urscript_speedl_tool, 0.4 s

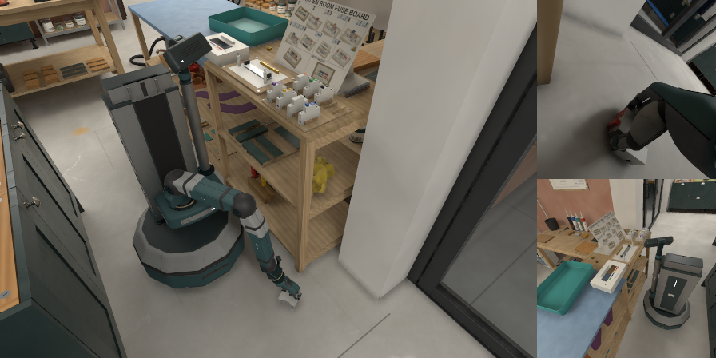R 64 1466 738, 0 100 0, 87 0 -49, 34, tips 14 13 124, 15 81 126, 6 44 75. Base. Camera 1486, -2 68 73, 100 3 0

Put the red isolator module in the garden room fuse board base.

speedl(in_tool([0.006, 0.001, -0.006, 0.00, 0.00, -0.02]), a=5)
rq_move(182)
set_thumb([0.003, 0.008, 0.000])
set_index([0.001, -0.016, 0.000])
set_middle([0.000, 0.000, 0.000])
set_base([0.000, 0.000, 0.000])
